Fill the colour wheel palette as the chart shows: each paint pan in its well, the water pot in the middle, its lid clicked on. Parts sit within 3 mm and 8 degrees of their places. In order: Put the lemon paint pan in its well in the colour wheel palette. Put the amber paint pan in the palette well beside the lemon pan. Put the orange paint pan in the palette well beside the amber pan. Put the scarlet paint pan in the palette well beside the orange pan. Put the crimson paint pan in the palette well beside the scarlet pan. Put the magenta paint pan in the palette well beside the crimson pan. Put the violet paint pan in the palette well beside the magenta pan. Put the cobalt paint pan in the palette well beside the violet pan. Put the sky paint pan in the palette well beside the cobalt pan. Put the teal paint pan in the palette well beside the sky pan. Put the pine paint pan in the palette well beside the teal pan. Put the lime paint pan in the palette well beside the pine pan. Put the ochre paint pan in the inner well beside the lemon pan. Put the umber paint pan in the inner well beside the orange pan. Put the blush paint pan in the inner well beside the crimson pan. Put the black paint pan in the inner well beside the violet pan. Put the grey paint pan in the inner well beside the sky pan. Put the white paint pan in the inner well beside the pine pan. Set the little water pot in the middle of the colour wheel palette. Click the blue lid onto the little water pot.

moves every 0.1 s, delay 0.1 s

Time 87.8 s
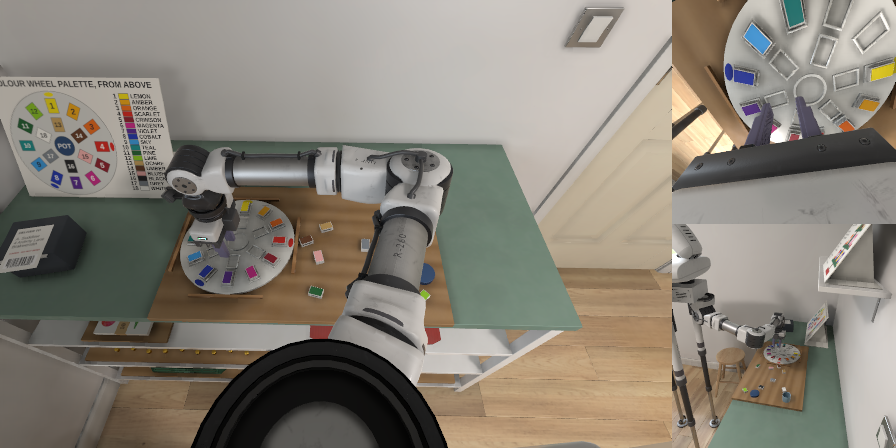C553 R441652346499600500512500599033e529587332 E493553

R555500475499505500500e554496470
R556500475499505500500e553497465
R556500475499505499500e552496461
R556501476499505499500e550496456
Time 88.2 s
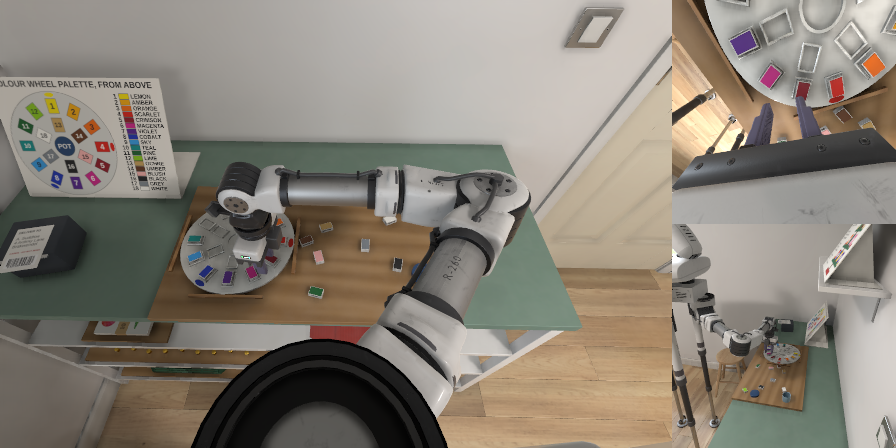C553 R464652336499600500519500598033e551586320 E493553

R552504477499505500500e546496453
R547508479500505500500
R536512484500504499500
R522515491500503499500
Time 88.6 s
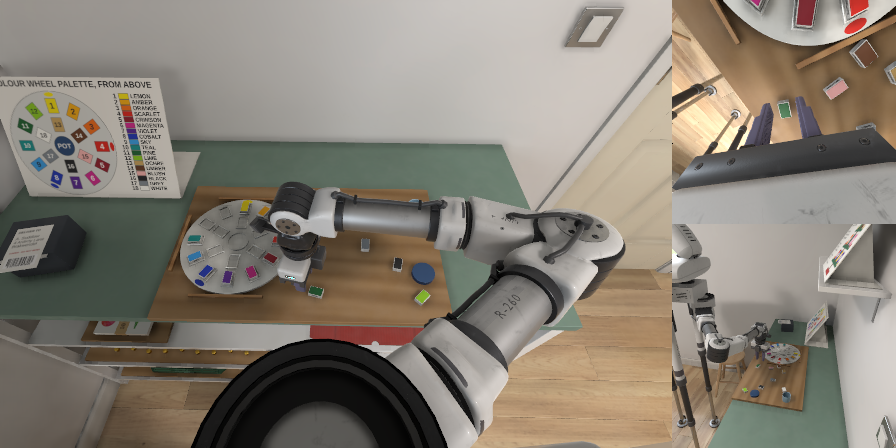C553 R484654327499600501526500597033e569585301 E493553

R510513496
R503507499
hold
hold
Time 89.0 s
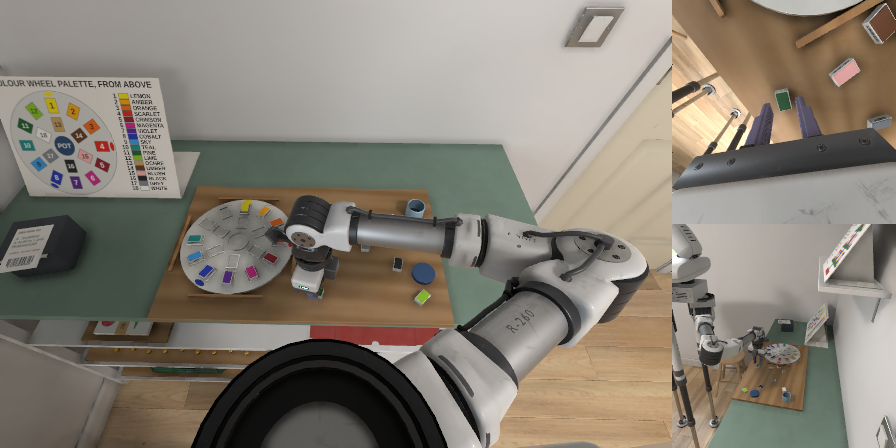C553 R488658325500600500527500596033e574586295 E493553

R500506501
R499511501500499500500
R499512500
R499509500
R500505500
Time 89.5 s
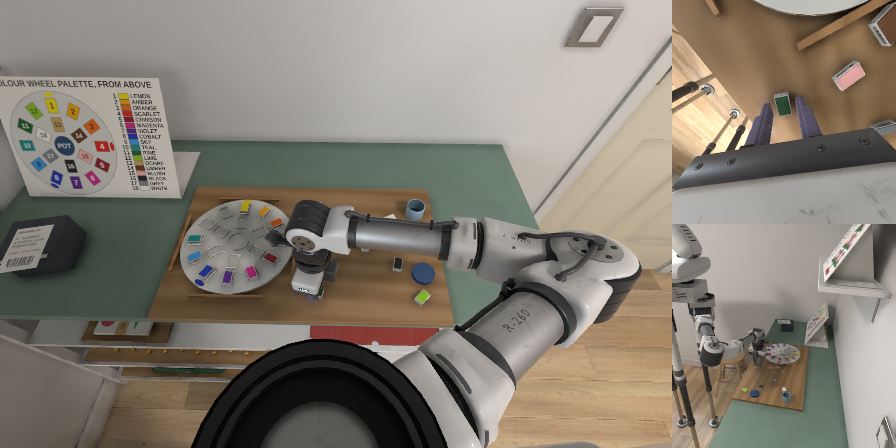C553 R488661325500600500527500596033e573588295 E493553

hold
hold
R500500500500500500467
hold
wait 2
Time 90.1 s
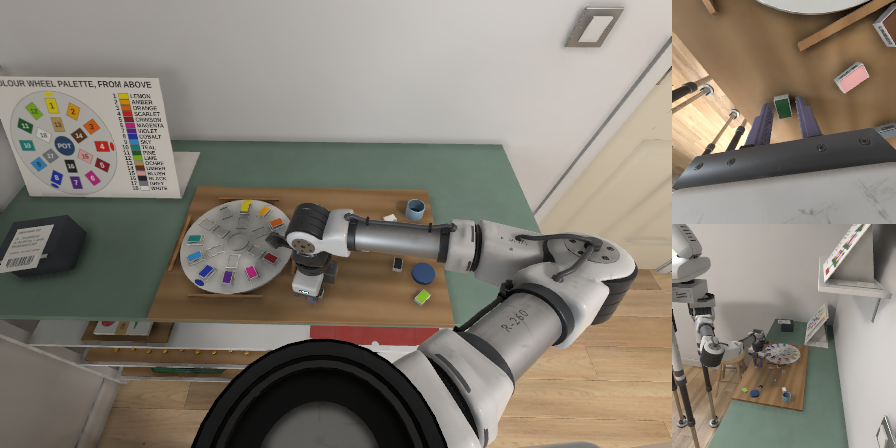C553 R488662325500600500527500596033e573589295 E493553

hold
hold
R500499500
R500493500
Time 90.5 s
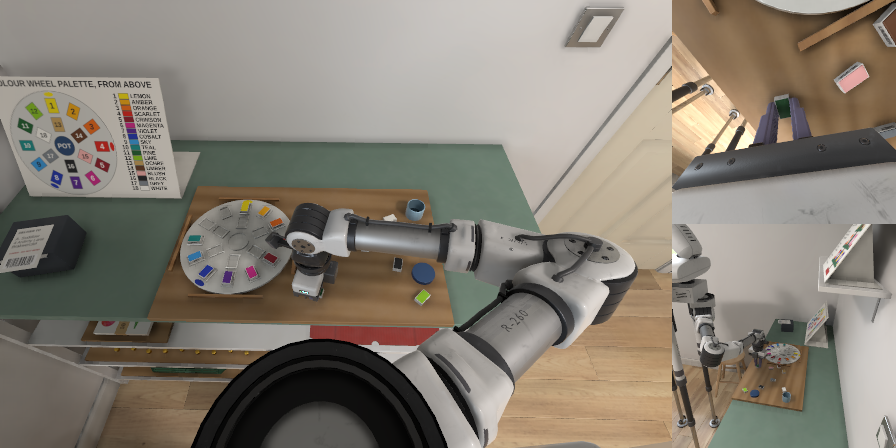C553 R488662325500600500527500596018e573589295 E493553

R499485501
R492477505500501500500
R483473511500502500500
R470477520500504500500
